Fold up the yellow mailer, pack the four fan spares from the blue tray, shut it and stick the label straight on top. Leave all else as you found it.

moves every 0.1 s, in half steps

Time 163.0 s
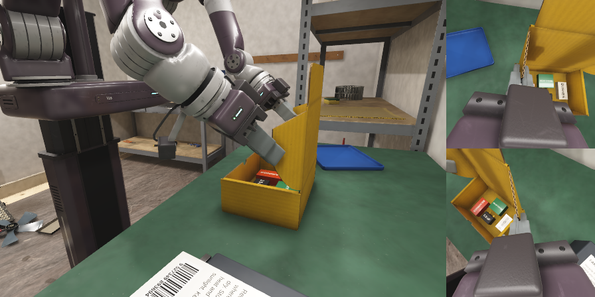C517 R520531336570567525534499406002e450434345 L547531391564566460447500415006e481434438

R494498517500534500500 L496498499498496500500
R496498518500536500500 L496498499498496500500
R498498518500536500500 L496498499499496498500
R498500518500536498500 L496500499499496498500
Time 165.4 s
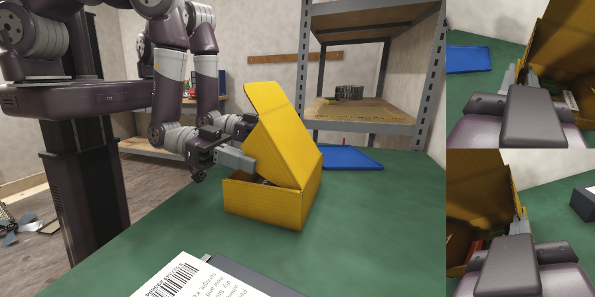C517 R514540350583515446445504416002e468463382 L540540394588514455455496411024e481464428

L471486520
L450474536502500500505
L468458531514504501500
L500448518526510502505
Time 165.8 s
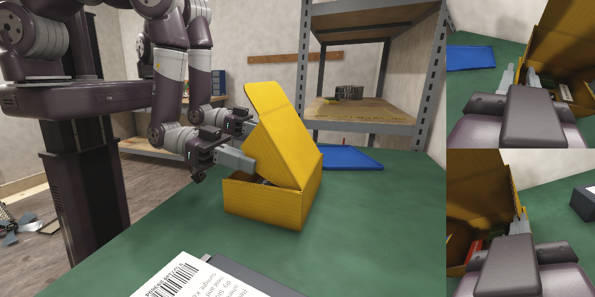C517 R514540350583515447446504416002e468463381 L533535399587517454454499411029e478457430

L516444512533514502500
L518444510534514502506
L516446512532514503500
L516446512530516505505
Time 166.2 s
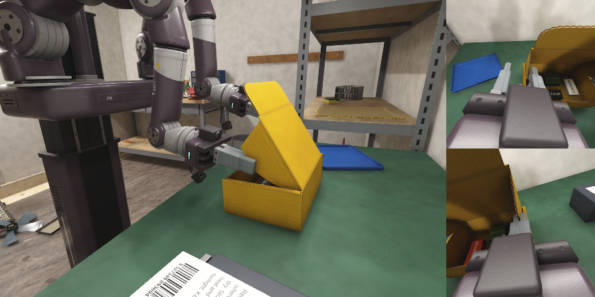C517 R514540350583515447445504416002e468463381 L536524402582530451445519419041e478440439

L516444512530518505500
L516444512530518505506
L516444512528518504500
L514444511526520504505
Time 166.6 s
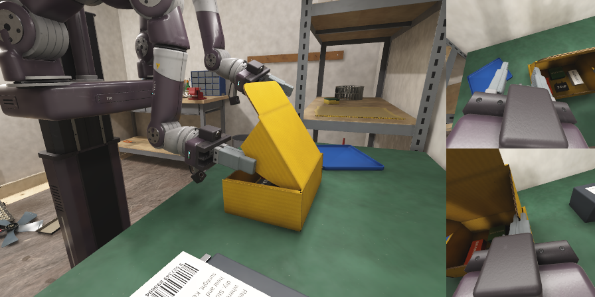C517 R514540350583515446445504416002e468463381 L540512404574543449434533433052e474424449

L514444511524520504500
L514444510523520506500
L514448501523522506500
L514452493521526505503
